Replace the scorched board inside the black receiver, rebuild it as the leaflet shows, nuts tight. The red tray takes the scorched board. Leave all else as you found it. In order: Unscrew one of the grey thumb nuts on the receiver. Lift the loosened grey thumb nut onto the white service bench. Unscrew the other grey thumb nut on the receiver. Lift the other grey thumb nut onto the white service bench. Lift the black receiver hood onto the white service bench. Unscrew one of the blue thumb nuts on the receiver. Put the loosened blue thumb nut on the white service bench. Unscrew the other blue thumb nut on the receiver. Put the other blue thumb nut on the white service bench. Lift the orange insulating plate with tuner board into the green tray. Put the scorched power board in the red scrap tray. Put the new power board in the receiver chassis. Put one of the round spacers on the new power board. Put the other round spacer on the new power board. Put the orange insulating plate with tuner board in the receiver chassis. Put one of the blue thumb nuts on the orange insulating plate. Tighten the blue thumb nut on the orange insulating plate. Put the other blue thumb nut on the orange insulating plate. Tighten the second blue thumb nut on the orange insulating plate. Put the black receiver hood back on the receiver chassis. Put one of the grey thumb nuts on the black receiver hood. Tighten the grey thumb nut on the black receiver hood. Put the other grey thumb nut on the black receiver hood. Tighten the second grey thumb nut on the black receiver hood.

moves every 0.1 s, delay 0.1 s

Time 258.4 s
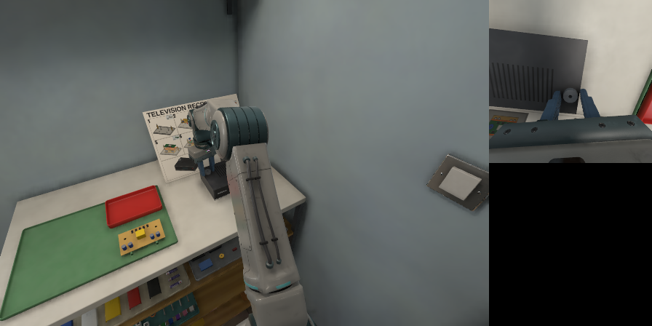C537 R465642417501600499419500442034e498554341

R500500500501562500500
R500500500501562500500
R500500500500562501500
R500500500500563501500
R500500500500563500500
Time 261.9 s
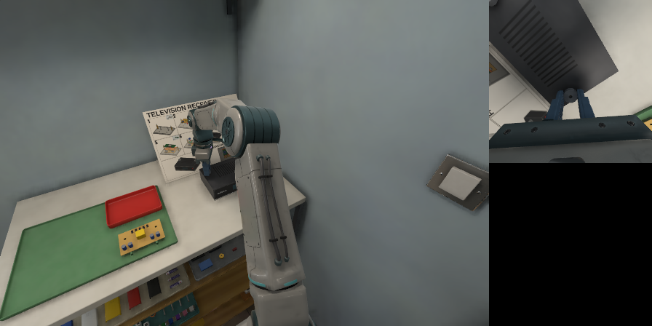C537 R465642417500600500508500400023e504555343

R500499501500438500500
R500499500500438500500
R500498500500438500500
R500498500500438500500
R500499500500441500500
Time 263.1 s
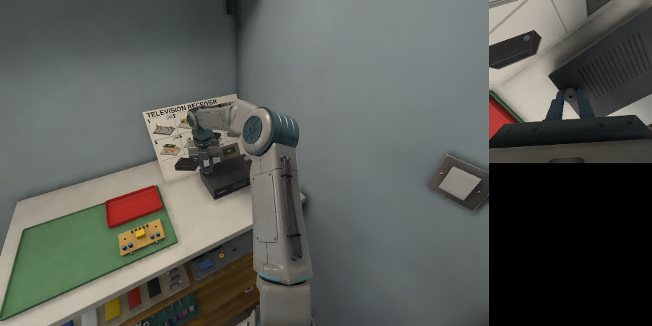C537 R465641417500600500600500504023e514559348

R500485498500503500500
R499483488500519500500e501487489
R499488476500537500500
R498494467500550500500
R497497464500554500500
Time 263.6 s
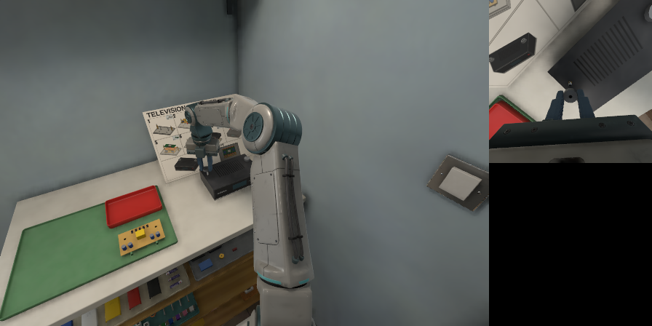C537 R465636412500600500598500479023e514554343

R497499464500556500500
R497499464500557500500
R497500464499557501500
R497500464499557501500
R497500465499556500500
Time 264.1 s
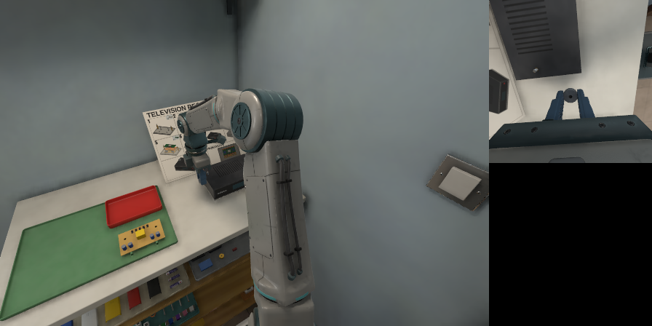C537 R463635394500600500539500408023e509541328

R497500464500556500500
R497503464500556500500
R498508465500554500500
R498521474499542500500
R498535484499527500500
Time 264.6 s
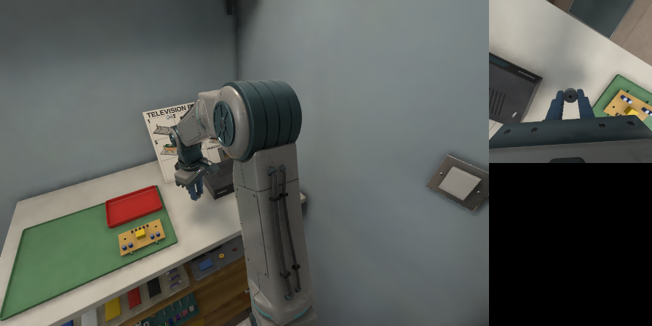C537 R462636379500600500455500411023e504534314

R499543494499512500500
R500543498500504500500
R501534499
R500523500
R500513500
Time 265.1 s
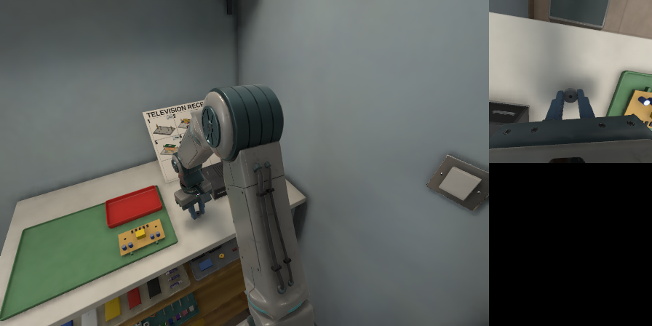C537 R461655372501600499428500431023e499538320

R500508500
hold
hold
R500502500500500500511
R500500500
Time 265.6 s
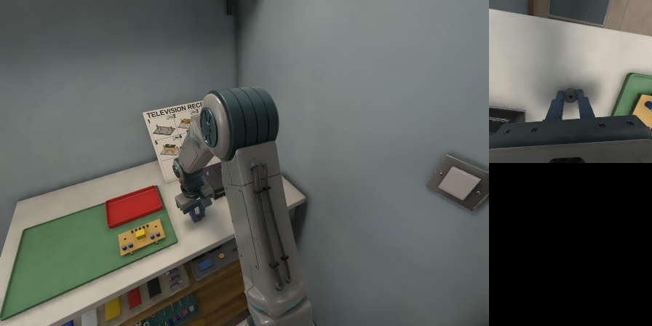C537 R461658373500600500428500431023e498539322

hold
hold
hold
hold
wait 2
R500487500
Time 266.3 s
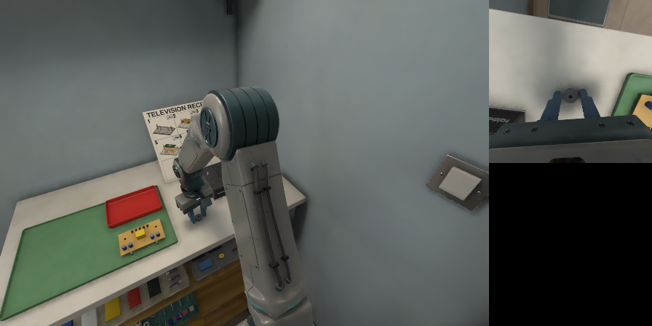C537 R461658373500600500428500431034e499539321

R500472500
R501458500
R502453502500503500500
R508457513499518500500
R515467524499534500500
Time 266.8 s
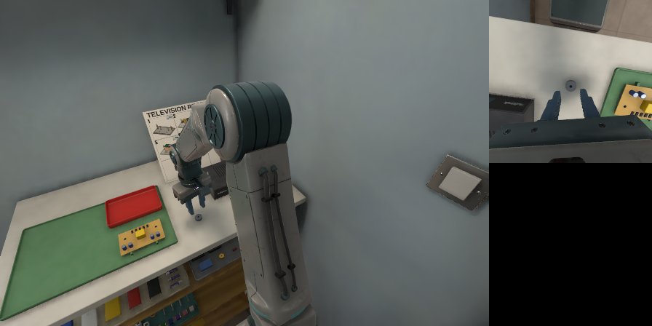C537 R462644373500600500427500432034e502534314

R521482534499547500500
R524492538500553500500
R525498539500556500500
R525499539500556500500e499511521
R525499539500556500500
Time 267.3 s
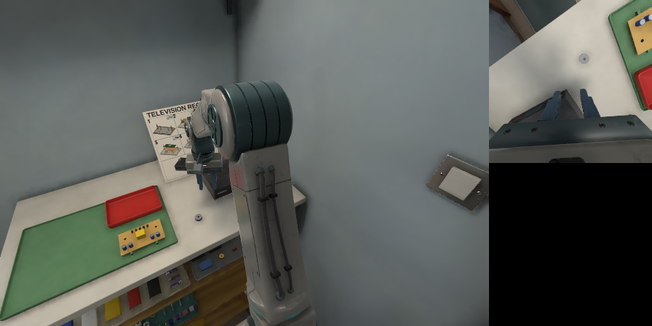C537 R471635388500600499400500502034e502535317

R526499540500556500500
R525499540501556500500
R524499540501556500500
R524498539500556500500
R525499539500556500500
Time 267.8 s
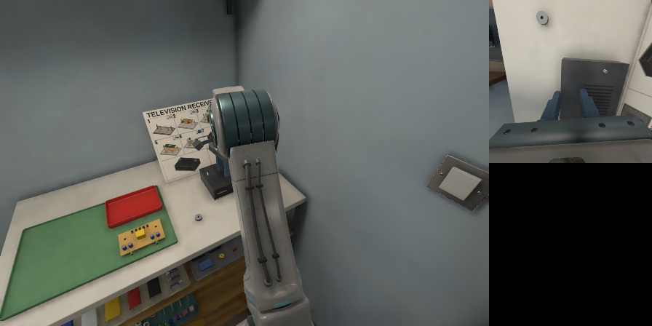C537 R484634408500600500445500583034e500543328

R525499539500556500500
R525499539501556500500
R525498540501556500500
R525499539500555500500
R524499538500553500500
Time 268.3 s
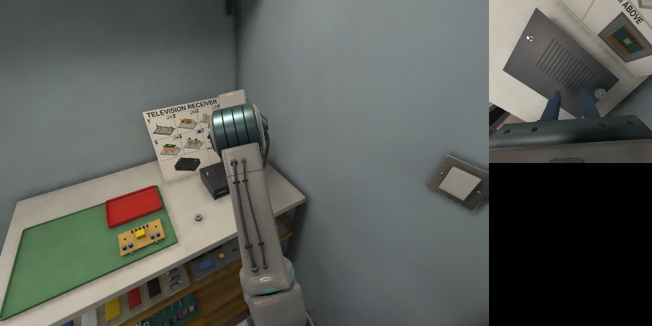C537 R496633427499600500538500593034e497555342

R521500533500547500500
R513499521501530500500
hold
R501499501501502499500
hold
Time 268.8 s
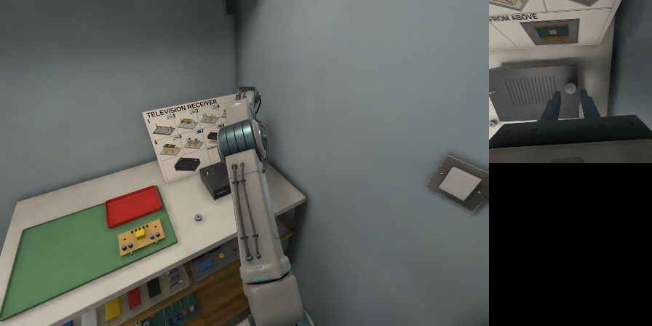C537 R504633440499600500585501552034e499568352

R500500500500500500500
R500507499500503500500
R501520498500508500500
R501529498500509500500
R500526498
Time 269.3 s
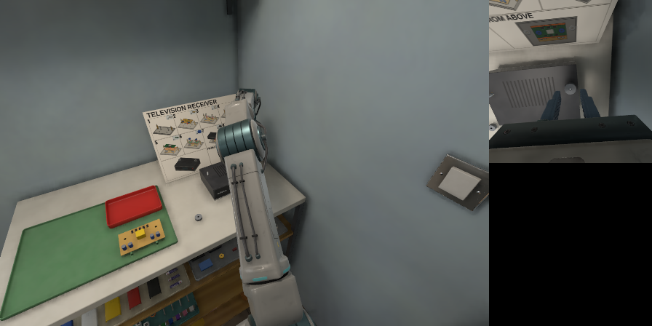C537 R505636440500600500588500548034e499568353

R500516499500502500500
hold
R500502500
hold
R499500500500500500485
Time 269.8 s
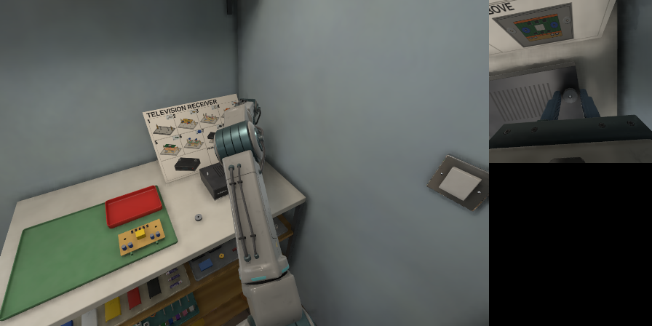C537 R505643440500600500590500543034e497569353

hold
R500500500
hold
hold
R500500500500500500492
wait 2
R500500500500476500500
R500500500500452500500
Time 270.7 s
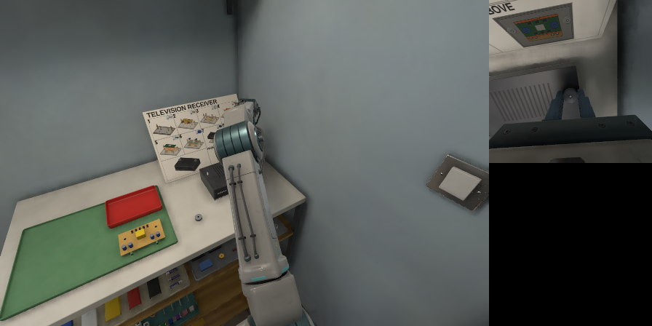C537 R505643440500600500590500544025e497569353

R500500500500438500500
R500500500500438500500
R500500500500438500500
R500500500500438500500
R500500500500437500500
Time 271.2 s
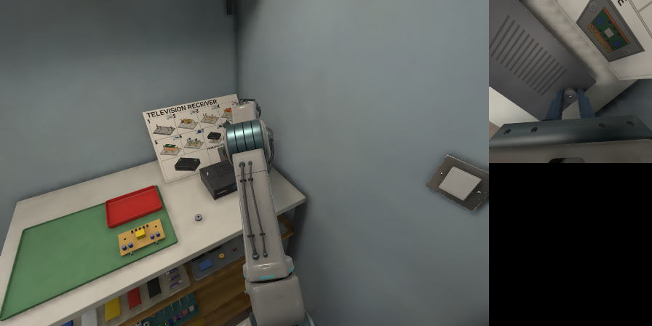C537 R505643440500600500518500598025e502568353

R500500500500437500500
R500500500500438500500
R500500500500438500500
R500500500500438500500e515500502
R500500500500437500500
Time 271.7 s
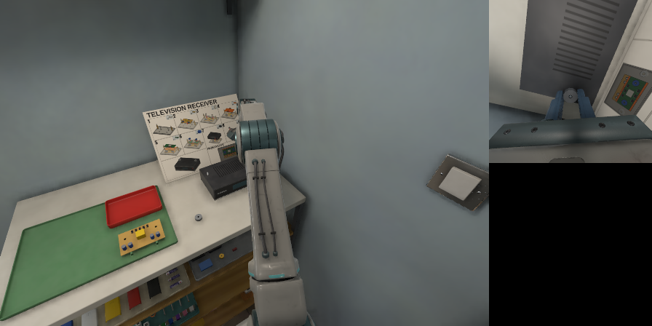C537 R505643440500600500422500563025e508567353

R500500500500437499500
R500500500500438499500
R500500500500438499500
R500500500500438499500
R500500500500437499500
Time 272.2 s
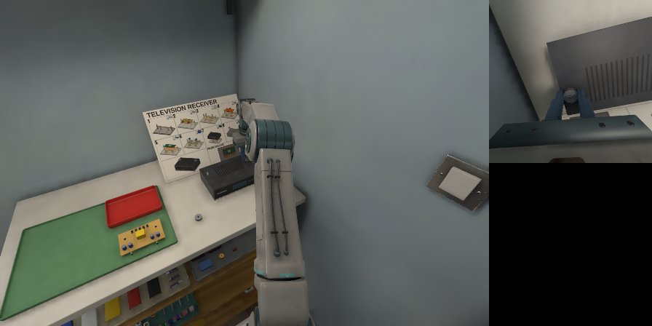C537 R505643440500600500408500461025e515567354

R500500500500438499500
R500500500500438500500
R500500500500438500500
R500500500500437500500
R500500500500437500500
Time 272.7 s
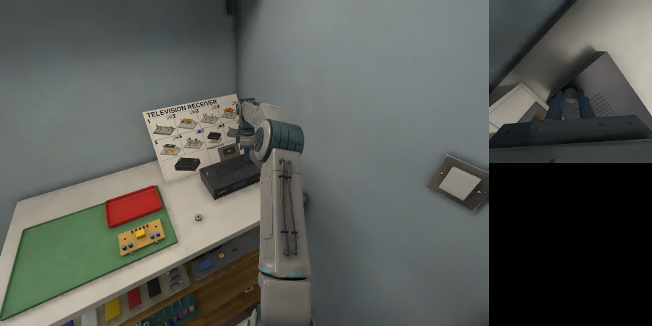C537 R505643440500600500501500400025e520568355

R500500500500438500500
R500500500500438500500e514506502
R500500500500438500500
R500500500500441500500
R500500500500461500500
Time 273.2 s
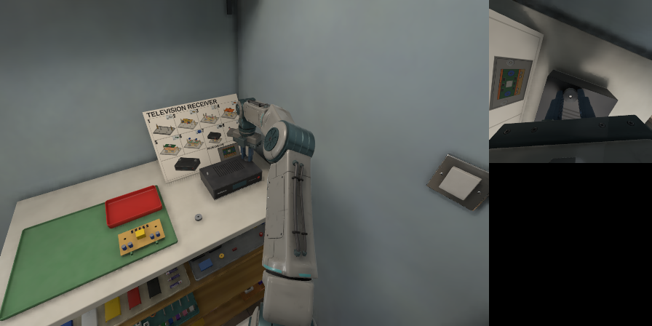C537 R505643440500600500588500453025e526571356

hold
hold
hold
R500500500500524500510
R500500500500548500509
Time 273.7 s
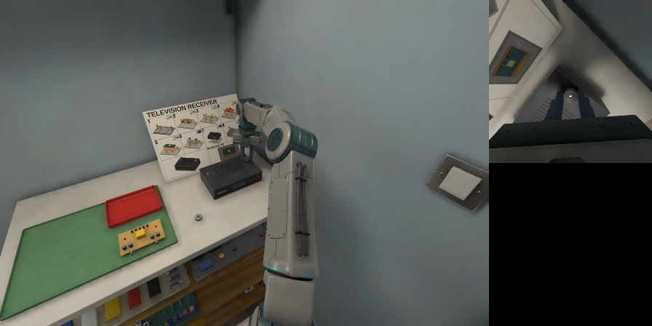C537 R505643440500600500597500474028e528571356

R500500500500561500500
R500500500500562500500
R500500500500562500500
R499500500500562500500
R500500500500562500500
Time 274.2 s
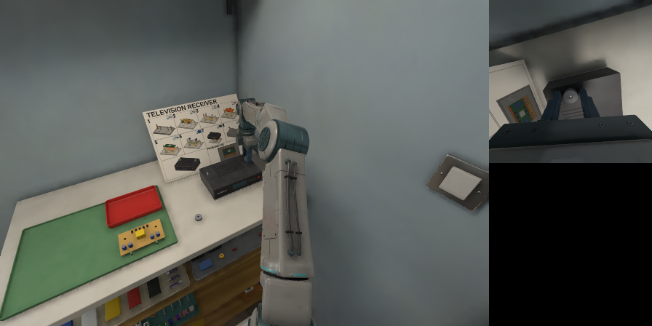C537 R505643440500600500527500404034e523569355

R500499500500563500500
R500499499500563500500
R500500499500562500500
R500500500500562500500
R500500500500562500500e492499500
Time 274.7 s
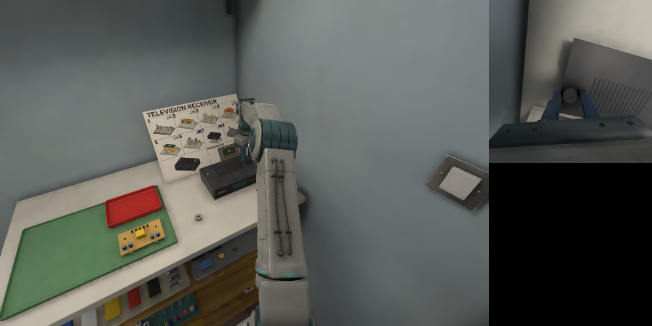C537 R505643439500600500436500424034e517567354

R500500500500562500500
R500500500500562501500
R500500500500563501500
R500500500500563500500
R500500500500562500500
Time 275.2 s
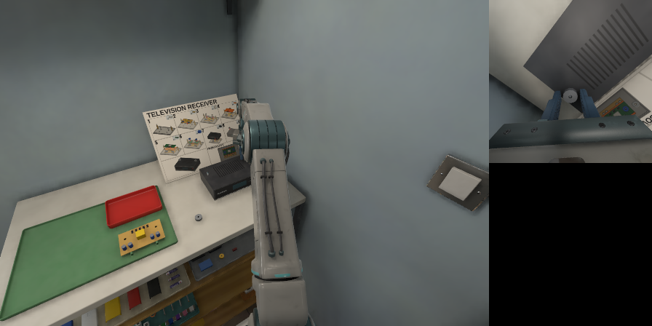C537 R505643440500600500402500520034e512567354

R499500500500562500500
R500500500500562500500
R500500500500562500500
R500500500500562500500
R500500500500562500500
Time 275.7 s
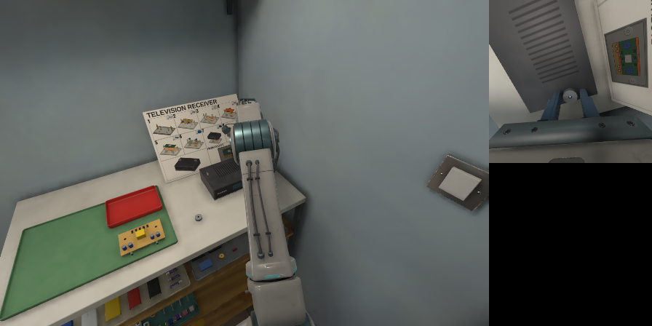C537 R505643440500600500481500598034e506568353

R500500500500562500500
R500500500500562500500
R501500499500563500500
R500500499501559500500
R500500500501539500500
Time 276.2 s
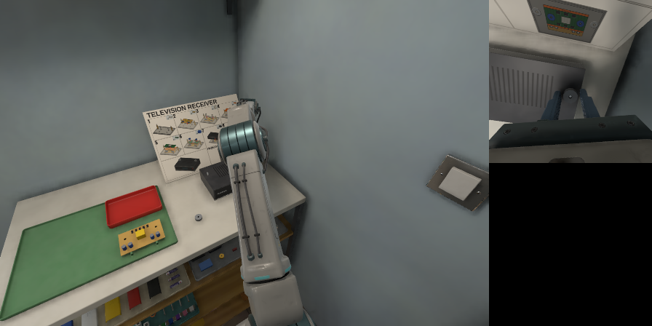C537 R505643440500600500578500563034e500569353

R500499500500512500487
R500500500499479500500
R500500500500454500500
R500500500500440500500
R500500500500437500495
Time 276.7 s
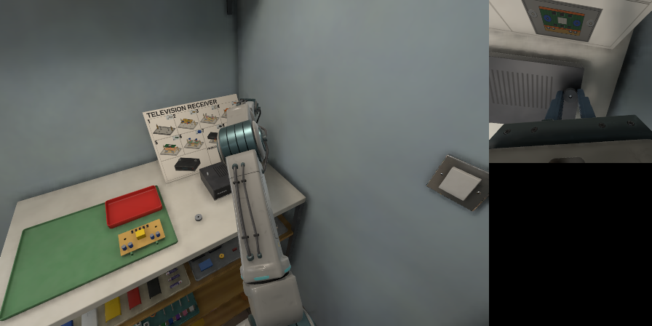C537 R505643440500600500566500575025e499569353

R500500500500437499500
R500500500500438500500
R500500500500438500500
R500500500500438500500
R500500500500437500500
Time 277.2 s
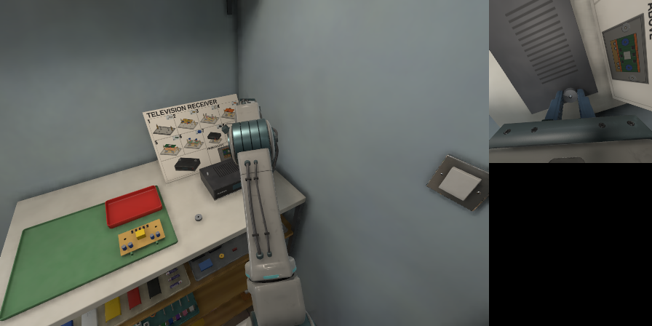C537 R505643440500600500465500594025e505567353

R500500500499437500500
R500500500499438500500
R500500500500438500500
R500500500500438500500e515501501
R500500500500438500500
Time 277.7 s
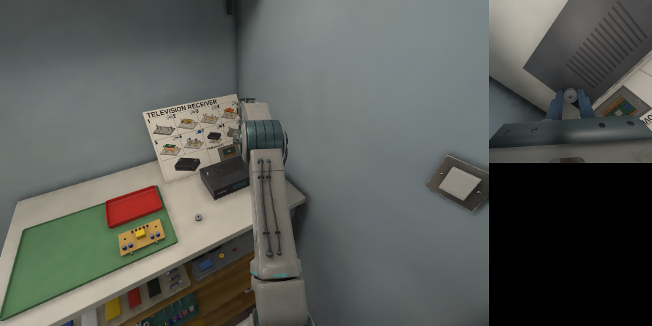C537 R505643440500600500401500514025e511567354

R500500500500438500500
R500500500500437500500
R500500500500437500500
R500500500500438500500
R500500500500438500500
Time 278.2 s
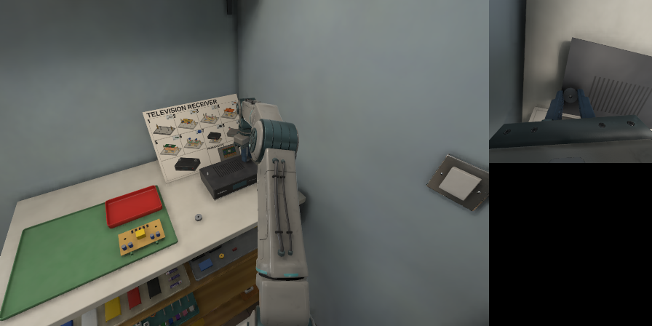C537 R505643440500600500441500419025e517568354

R500500500500438500500
R500500500500437500500
R500500500500437500500
R500500500500438500500
R500500500500438500500
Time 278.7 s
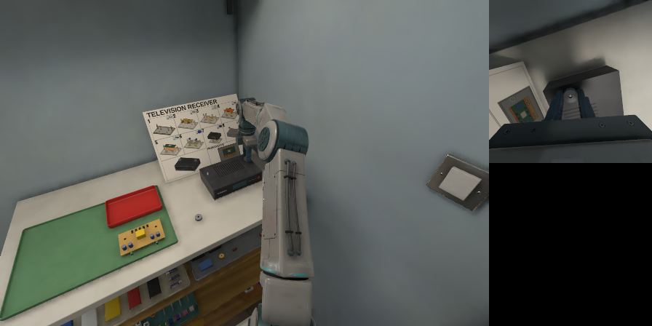C537 R505643440500600500543500410025e522569355

R500500500500438500500
R500500500500441500500
R500500500500461500500
hold
hold
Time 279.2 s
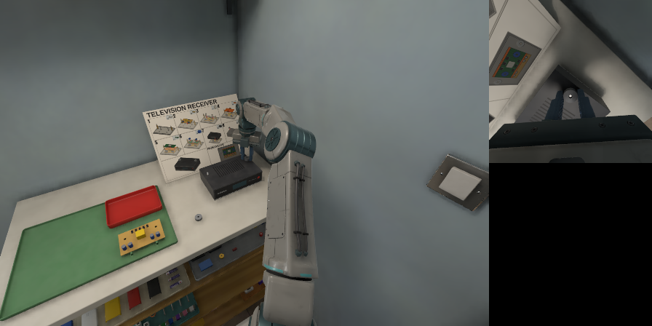C537 R505643439500600500597500475025e527571356

hold
R500500500500524500510e499499500
R500500500500548500500
R500500500501561500500
R499500500501562500500
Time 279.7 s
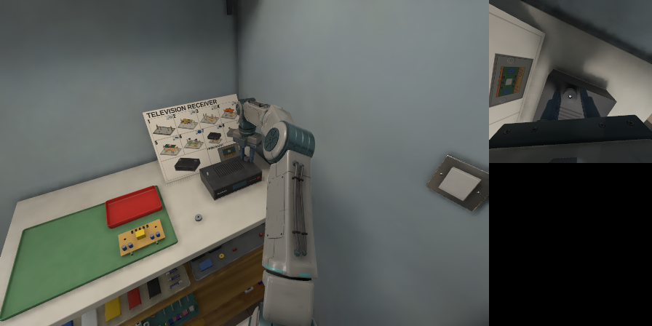C537 R505643440500600500579500439035e526571356

R500499500500562500500
R500500500500562500500
R500500500500562500500
R500500500500563500500
R500499500500563501500
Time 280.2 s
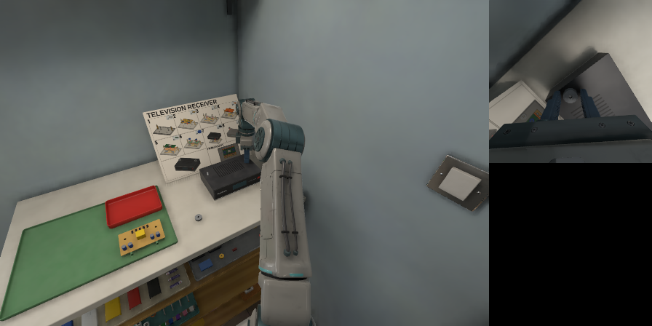C537 R505643440501600500484500401035e520568355

R500500500500562500500
R500500499500562500500
R500500500500562500500
R500500500500562500500
R500500500500562500500
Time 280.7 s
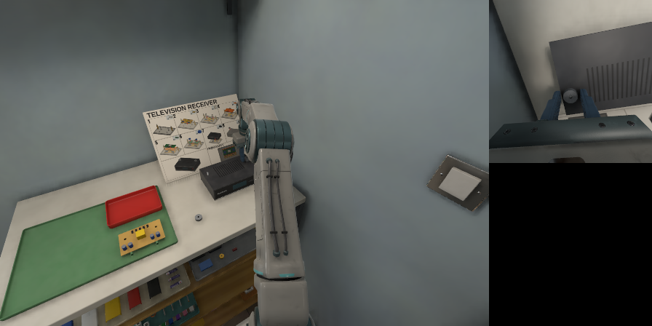C537 R505643439500600500410500457035e514567354

R500500500500563500500
R500500500500563500500e492501499
R500500500501562500500
R500500500501562500500
R500499500500562501500
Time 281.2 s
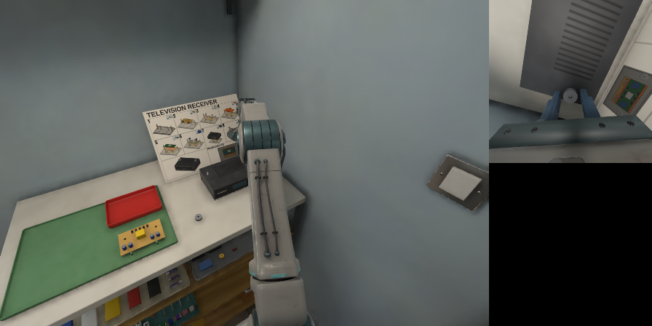C537 R505643440501600500426500567035e509567354

R500499500500562501500
R500500500500562500500
R500500499500562500500
R499500500500562500500
R501501500500563500500
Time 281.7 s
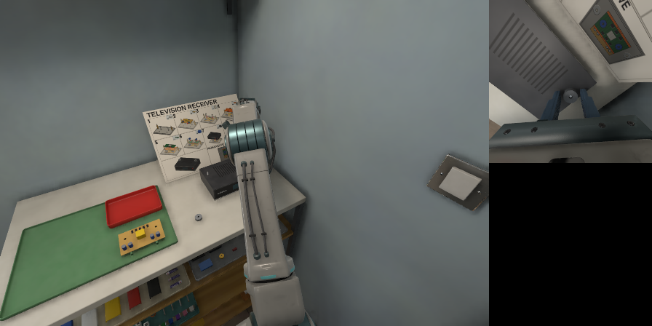C537 R505643440500600500524500597035e503568353

R500500500500563500500
R500500500500558500500
R500499500501538500500
R500500500500512500486
R500500500500479500500
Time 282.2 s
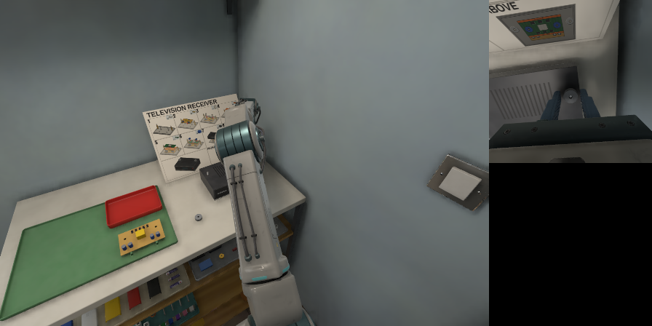C537 R505643440500600500590500544029e498569353

R500500500500454500500
R500500500500440500500
R500500500500438500495
R500500500500438500500
R500500500500438500500
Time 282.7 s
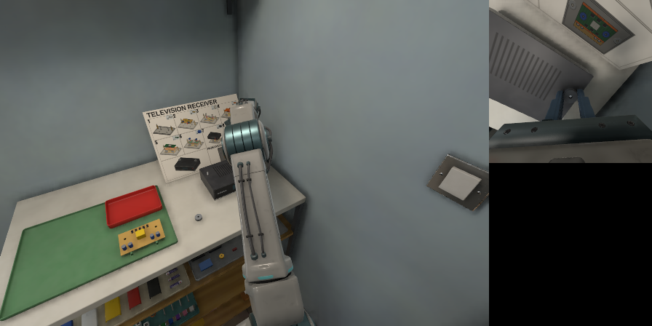C537 R505643440500600500529500596024e502568353

R500500500500437500500
R500500500500437500500
R500500500500438500500
R500500500500438500500
R500500500500438500500
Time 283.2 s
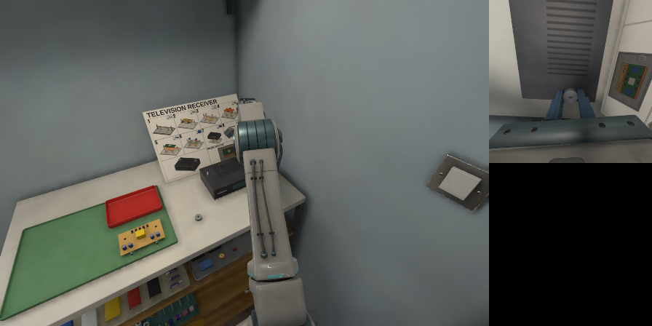C537 R505643440500600500429500571024e507567353

R500500500500437500500
R500500500500437500500
R500500500500438500500
R500500500500438499500e514502502
R500500500500438499500
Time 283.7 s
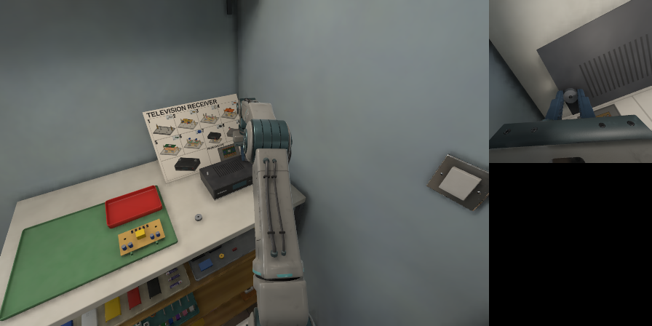C537 R505643439500600500404500472024e513567354

R500500500500437500500
R500500500500438500500
R500500500500438500500
R500500500500438500500
R500500500500437500500
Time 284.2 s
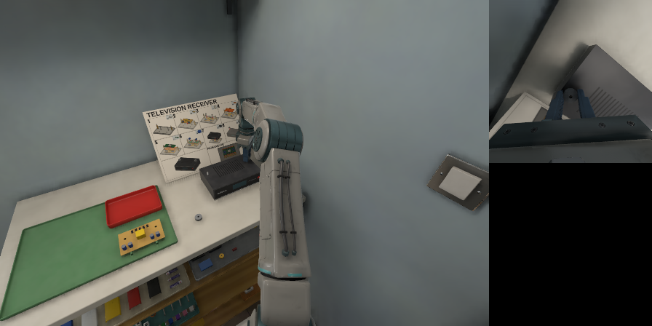C537 R505643440500600500479500402024e519568354

R500500500500437500500
R500500500500438500500
R500500500500438500500
R500500500500438500500
R500500500500441499500
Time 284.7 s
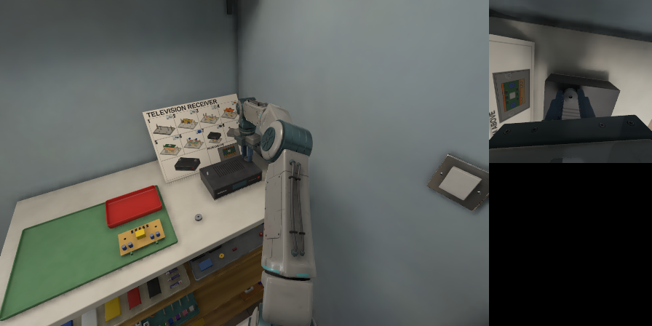C537 R505643440500600500576500435024e525570355

R500500500500461499500
hold
R500500500500497500500
hold
hold
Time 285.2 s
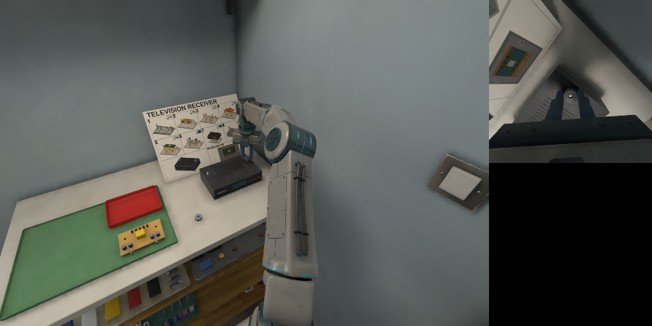C537 R505643440500600500597500475024e527571356

hold
R500500500500524500510
R500500500500548500500
R499500500500562500500
R499499500500562500500e492496498
R500499500500562500500
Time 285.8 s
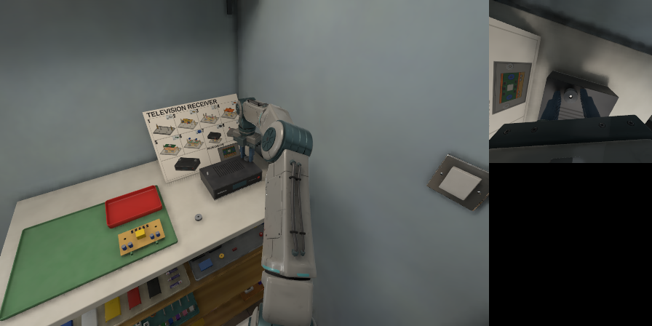C537 R505643440500600500572499431034e524570355

R501500499500562500500
R500500499500563500500
R499500500500563500500
R500500501500562500500
R500500500500562500500
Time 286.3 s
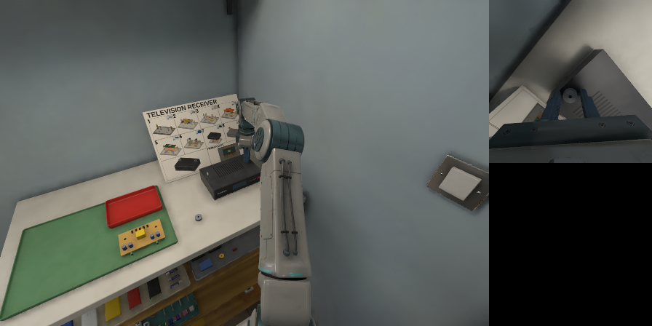C537 R505643440500600499473500404034e519568355

R500499499500562500500
R500499499500562500500
R500500500500562500500
R500501500500562500500
R500500500501563500500
